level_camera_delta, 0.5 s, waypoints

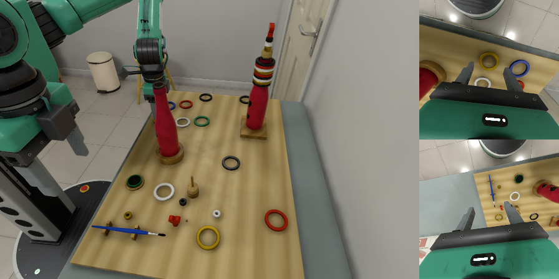R -224 277 228, 1 100 0, 14 0 99, 70. L -177 478 663, -1 100 0, 8 0 100, 70. Base. Camera 542, 0 69 73, 100 -1 0

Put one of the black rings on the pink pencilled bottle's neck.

R637587601501515501500 L502501500500500500500 B501500500
